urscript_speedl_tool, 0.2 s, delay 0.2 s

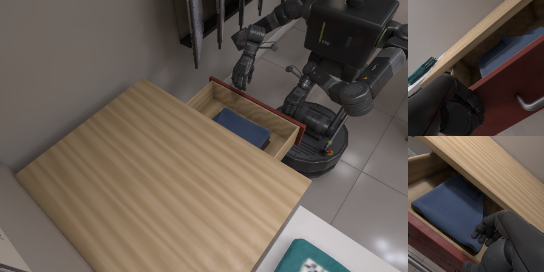R 138 915 940, 5 100 -5, -56 -1 -83, 39, tips 14 20 124, 21 74 125, 4 74 125, -12 75 122, -27 76 109. L 314 1010 832, -23 93 -27, 59 36 72, 0, tips 15 -41 124, 22 -51 125, 4 -47 124, -13 -51 121, -28 -53 110. Base. Camera 1110, -5 81 58, 100 6 0

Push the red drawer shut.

speedl(in_tool([0.000, 0.000, 0.000, 0.00, 0.00, 0.00]), a=5) # right
rq_move(152) # right
set_thumb([0.000, 0.000, 0.000]) # right
set_index([0.000, 0.000, 0.000]) # right
set_middle([0.000, 0.000, 0.000]) # right
set_ring([0.000, 0.000, 0.000]) # right
set_little([0.000, 0.000, 0.000]) # right
speedl(in_tool([0.006, -0.068, 0.046, 0.32, 0.03, 0.02]), a=5) # left
rq_move(255) # left
set_thumb([0.000, 0.000, 0.000]) # left
set_index([0.000, 0.000, 0.000]) # left
set_middle([0.000, 0.000, 0.000]) # left
set_ring([0.000, 0.000, 0.000]) # left
set_little([0.000, 0.000, 0.000]) # left
set_base([0.000, 0.000, 0.00])
